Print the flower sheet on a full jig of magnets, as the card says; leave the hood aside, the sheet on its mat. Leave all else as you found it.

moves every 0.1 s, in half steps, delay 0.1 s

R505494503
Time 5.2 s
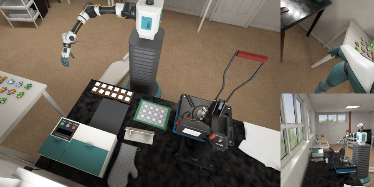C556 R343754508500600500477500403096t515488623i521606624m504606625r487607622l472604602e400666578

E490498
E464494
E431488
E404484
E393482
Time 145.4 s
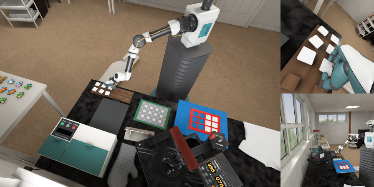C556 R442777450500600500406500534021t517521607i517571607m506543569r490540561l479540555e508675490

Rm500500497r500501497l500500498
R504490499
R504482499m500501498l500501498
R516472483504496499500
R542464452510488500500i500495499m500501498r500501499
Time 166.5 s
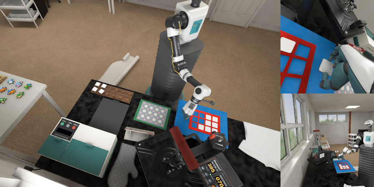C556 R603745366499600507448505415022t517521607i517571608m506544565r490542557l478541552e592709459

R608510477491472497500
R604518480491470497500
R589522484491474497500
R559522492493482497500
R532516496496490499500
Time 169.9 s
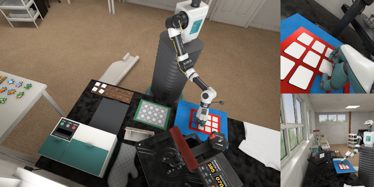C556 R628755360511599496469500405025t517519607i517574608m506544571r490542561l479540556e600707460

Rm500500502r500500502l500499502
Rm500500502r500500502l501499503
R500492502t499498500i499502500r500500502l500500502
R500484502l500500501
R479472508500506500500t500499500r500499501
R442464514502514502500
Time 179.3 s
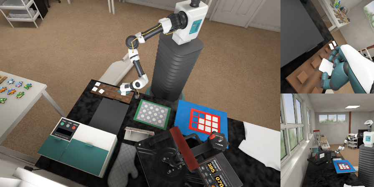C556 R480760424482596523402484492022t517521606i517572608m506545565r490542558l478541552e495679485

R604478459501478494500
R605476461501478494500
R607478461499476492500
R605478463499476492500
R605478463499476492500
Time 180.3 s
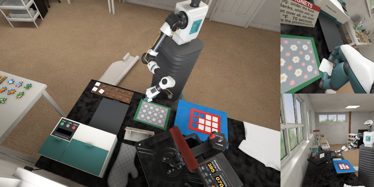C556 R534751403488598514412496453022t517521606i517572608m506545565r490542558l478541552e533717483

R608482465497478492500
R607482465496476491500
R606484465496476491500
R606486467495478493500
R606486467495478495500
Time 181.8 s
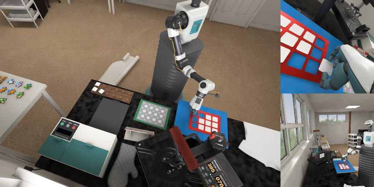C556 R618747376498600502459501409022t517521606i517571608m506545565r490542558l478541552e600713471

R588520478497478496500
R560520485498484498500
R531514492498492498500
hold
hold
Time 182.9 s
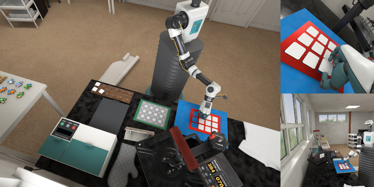C556 R632751372500600500470500405022t517521606i517571608m506545565r490542558l478541552e605709468

hold
R499498504
hold
hold
R500498502500500498500
R499504504500498488500
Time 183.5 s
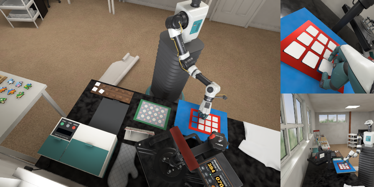C556 R631752372500600500470500405022t517521606i517571608m506545565r490542558l478541552e605709468

R497508505498496480500
R497508505497496484500t499503499i501495498r500501499
R498504502
R502502502500500498500
R504500499
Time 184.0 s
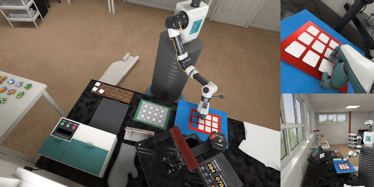C556 R631754372510599499472502404022t517521607i517571608m506545565r490542557l478541552e602712470

R502500500493500495500
R500500502487500494500t500502500i501496499
R501500504489500496500t500501500i500499500
Rt500499500i500501500
Rt500497500i500503500
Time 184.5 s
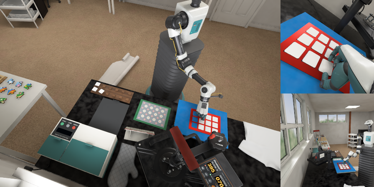C556 R631755372513599493472497404022t517521607i517571608m506545565r490543557l478541552e601713473

Ri500503500
hold
hold
hold
R499488504
R495478505500502498500
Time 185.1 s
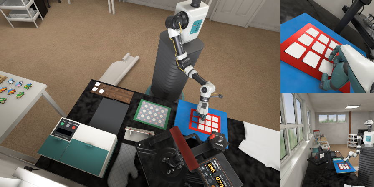C556 R632755372513599493472497404026t517519607i517574608m506545565r490543557l478541552e601713473

R474458513501510494500m500499503r500500502l500500502
R445446522503518491500m500499505r500500503
R420454530502522489500i499500500m500499507r500500504l501497504
R407470535503522491500t499501500m500500506r500498506l500499503
R399486536503522495500t500501500r500498504l500500503
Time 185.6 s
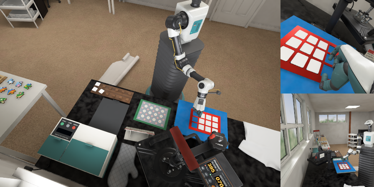C556 R619745376519598492460500408025t517518607i516574608m506543571r490542561l478540555e592719477

R401492536504520497500m500500502r500498503l500500503
R401498538504520497500r500500502
R401500538502520498500
R399502540502518500500r500500501
R403504539502518502500l501500501
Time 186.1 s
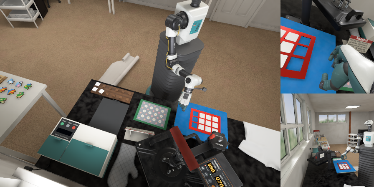C556 R593745385521597490444504417024t517519607i516574608m506543574r490540566l478539559e571725484

R405506539504518501500
R405508539504520501500
R403508539503520504500
R406510541503520504500
R406510541505520503500
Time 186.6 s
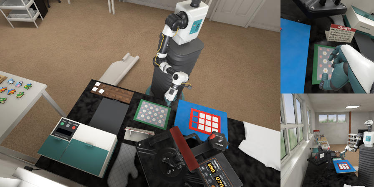C556 R570747394518598490432505427024t517519607i516574608m506543574r490540566l479539560e550724489

R408510541505520505500
R408512541505522507500
R410514542505522507500
R410512542505522507500
R412512542506522509500
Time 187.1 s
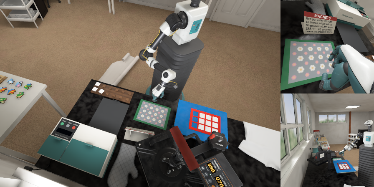C556 R543751406511599491418504443024t517519607i516574608m506543574r490540566l479539560e514707495

R427510535506520509500
R450506525505514507500
R476502512503508504500
hold
R502498500
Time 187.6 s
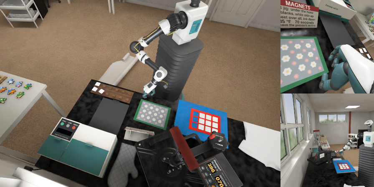C556 R528754413505600493411502453024t517519607i516574608m506543574r490540566l479539560e502694494

hold
hold
B498498500
B493493500
B486486499
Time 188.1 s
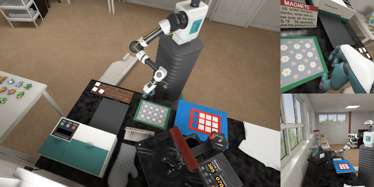C556 R528754413505600493411501454024t517519607i516574608m506543574r490540566l479539560e500694494

B481482499
B479481499
B483484499
B489489499
hold
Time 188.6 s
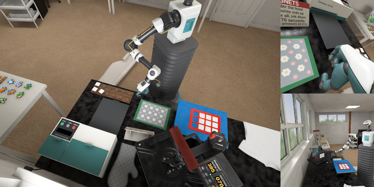C556 R513754418506600493411502454024t517519607i516574608m506543574r490540566l479539560e488694499

hold
hold
hold
hold
hold
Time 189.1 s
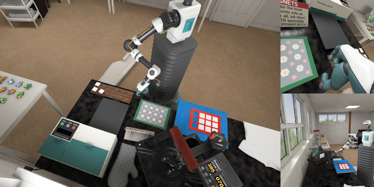C556 R515753418505600493411501454024t517519607i516574608m506543574r490540566l479539560e488694499

hold
hold
hold
hold
R484504501503504504500t500498500i500502500
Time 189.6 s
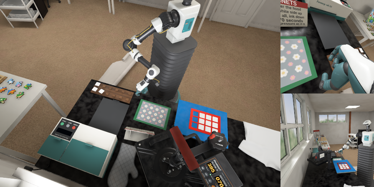C556 R514754418505600493411502454024t517519607i516574608m506543574r490540566l479539560e488694499

R458512506503510508500
R431520510506518511500
R415524513508522513500
R405524515509524515500
R402522518507524515500
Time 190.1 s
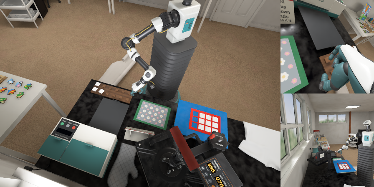C556 R501758420498600497407497464027t517518607i516576608m506543574r490540566l479539560e484687496

R402518520507522515500
R400516522506522513500
R401514524506524511500
R399510526506524511500
R401508528506522511500
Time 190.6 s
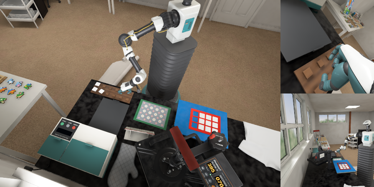C556 R474764426487599505402488484027t517518607i516576608m506543574r490540566l479539560e480676492

R402506532506522509500
R402502534505522507500
R401500538503522506500
R404498542501520506500
R405496548501520504500
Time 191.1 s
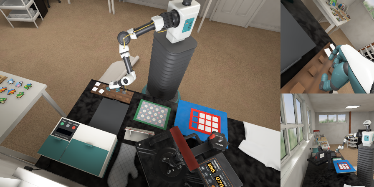C556 R446766435482598513402481505027t517518607i516576608m506543574r490540566l479539560e478669489

R408496551500520500500
R410496555497520496500
R414500562495520493500
R419504568490520490500
R431512567485518484500
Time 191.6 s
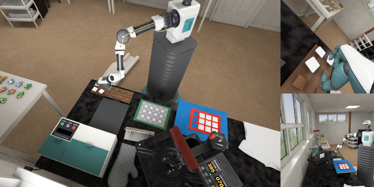C556 R424767448486598514404484521027t517518607i516576608m506543574r490540566l479539560e476664489

R446516559481514483500
R466514539481508487500
R487512519486504492500
R501506504
hold
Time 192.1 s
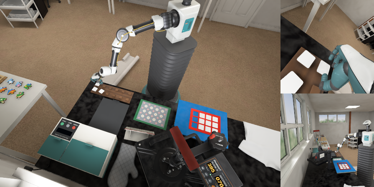C556 R411773459500600500405500532027t517518607i516576608m506543574r490540566l479539560e476668496

R506492499500500500500
hold
hold
R504494501
hold
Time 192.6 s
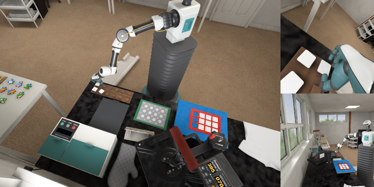C556 R412773459500600500405500532027t517518607i516576608m506543574r490540566l479539560e476667496

hold
R504500501
R505508503
R507510503
R506508501
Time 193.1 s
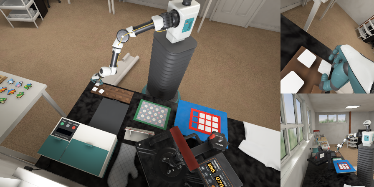C556 R412775460500600500405500532027t517518607i516576608m506543574r490540566l479539560e477671498

R504504501
R504500501
hold
R504496501
Rt500505500i500495500
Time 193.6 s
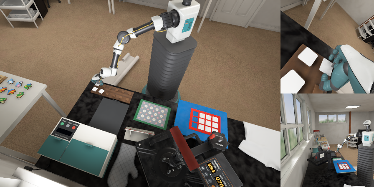C556 R412777460500600500405500532027t517518607i516576608m506543574r490540566l479539560e478674498

Rt500506500
Ri501495500
Rt499498499i500499499
Rt500500499i501497499m500500499r500500499l500500499
Rt500502499i500496499m500500497r500500497l500500497
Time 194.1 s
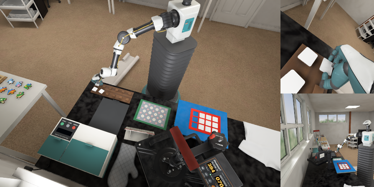C556 R412777460500600500405500532022t516520607i517572608m506543574r490540566l479539560e478675498

hold
Rt501505499i501496499m500500497r500500497l501500497
Rm500500497r500500497l501501498
Rm500500497l501501498
Rt500504499i500495499m500500497r500500497l500500498
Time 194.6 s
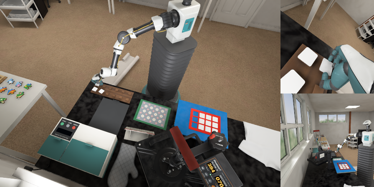C556 R412777460500600500405500532021t517521607i517571608m506544569r490540562l479540556e478675498

hold
Rm500500497r500501498l500500498
R504492501
R504486501
R507478495502498502500m500501499r500501499l500501499
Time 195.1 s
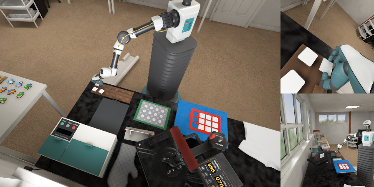C556 R412777460500600500405500532021t517521607i517571608m506544565r490541559l479540553e478674498

R528468466509492504500
R551460436515486505500
R569460420518482507500
R575464419518480507500
R581468422513478506500
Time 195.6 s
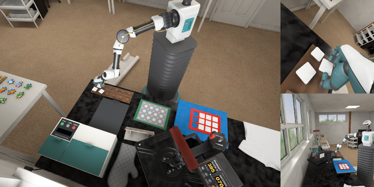C556 R422770447495599510403493522022t517521607i517571608m506545564r490541558l478541552e477667489

R585470428511478506500
R589474433509478504500
R592478437507478503500
R595480440504476501500
R598482444504476499500
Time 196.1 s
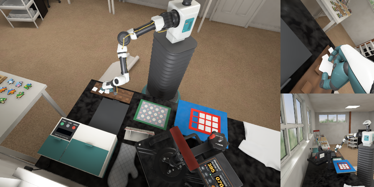C556 R441765431489598517401488504022t517521607i517571608m506545564r490541558l478541552e479670487

R599484450504478497500
R601484451501478496500
R601484453499478496500
R604484455497476496500
R604484459497478496500
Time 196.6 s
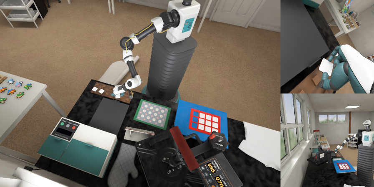C556 R466761417487598517402490483022t517521607i517571608m506545564r490541558l478541552e484683488

R603484461497478496500
R605484461497478494500
R605484463497478494500
R605484465497478494500
R604484469497480494500
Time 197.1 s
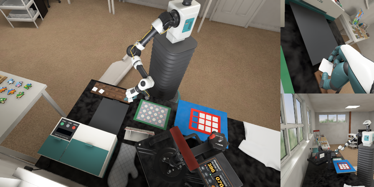C556 R495757405489599511408494462022t517521607i517571608m506545564r490541558l478541552e502705487

R606482469495480495500
R608482470495480495500
R606482471497480496500
R605482473497480496500
R607482475497480494500
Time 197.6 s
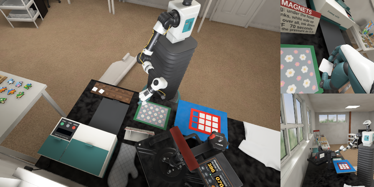C556 R519754398491599507415496448022t517521607i517571608m506545564r490541558l478541552e520716484

R609482474497480494500
R607480475497478494500
R607480475497478496500
R608482476497480496500
R608484478497480496500
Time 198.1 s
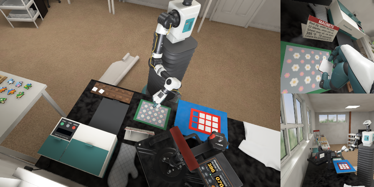C556 R550749390494600503427498432022t517521607i517571608m506545564r490541558l478541552e550722479

R606484479497480496500
R608484478497478496500
R608486478497478496500
R608490480499478496500
R608494480499478496500
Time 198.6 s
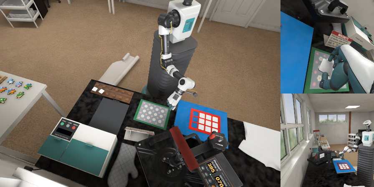C556 R575746384496600501440498420022t517521607i517571608m506545564r490541558l478541552e568720477

R608498480499478496500
R607504483497478496500
R609508482498476498500
R607514483500476498500
R603516483499476496500
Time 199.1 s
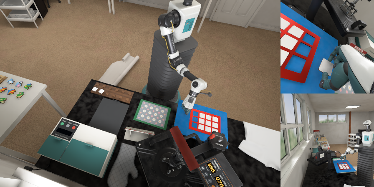C556 R603747378498600500457499410022t517521607i517571608m506545564r490541558l478541552e586713474

R577518490499482496500
R546518496500490498500
R518510499500496498500
R504502501
hold
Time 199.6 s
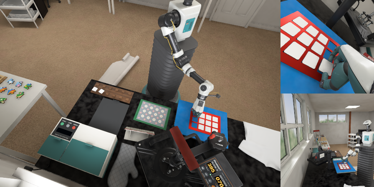C556 R620752375500600500469500405022t517521607i517571608m506545564r490541558l478541552e593707471

hold
R497502505501496496500
R493506507503494491500
R493508507
R499506504
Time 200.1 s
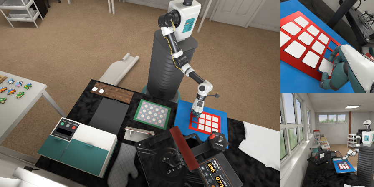C556 R619753376503600501471502404022t517521607i517571608m506545564r490541558l478541552e591708472

R502504500
R504500497498500500500
R502498500493500495500
R501500504488500492500t500503499i501496498r500501499
R499500504489500496500t500501500i500499500r500501500
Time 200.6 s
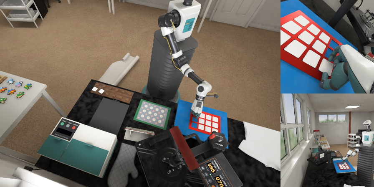C556 R619755375506600498472500404022t517521607i517571608m506545564r490541558l478541552e590710474

R501498504t500499500i500501500r500499500
Rt499497500i499503500r500499500
hold
Ri500502500
hold
